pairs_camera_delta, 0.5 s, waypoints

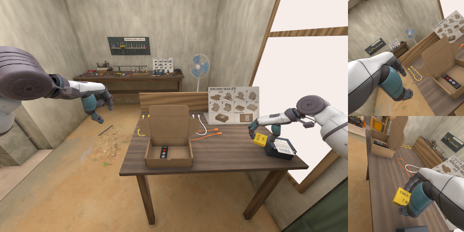R 469 120 678, 1 85 53, -77 -33 55, 50, tips 21 21 153, 30 91 154, 6 92 154. L -274 -13 497, 5 70 72, -16 71 -68, 31, tips 21 -23 153, 21 -93 155, 9 -54 93. Base. Head 0 31. Camera 1413, 0 -85 -52

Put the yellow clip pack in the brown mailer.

R: position x=-109 y=+16 z=-26 rotation rx=-1.0 ry=-10.4 rz=-5.4 grip=-14 thumb thumb_x=+0 thumb_y=+12 thumb_z=-2 index index_x=+0 index_y=-7 index_z=-1 middle middle_x=+0 middle_y=-5 middle_z=-1 | L: position x=-1 y=+0 z=+0 rotation rx=+0.0 ry=-0.1 rz=+0.0 grip=-1 thumb thumb_x=+0 thumb_y=+0 thumb_z=+0 index index_x=+0 index_y=+0 index_z=+0 middle middle_x=+0 middle_y=+0 middle_z=+0 | base forward=+0 left=+0 turn_left=+0.0
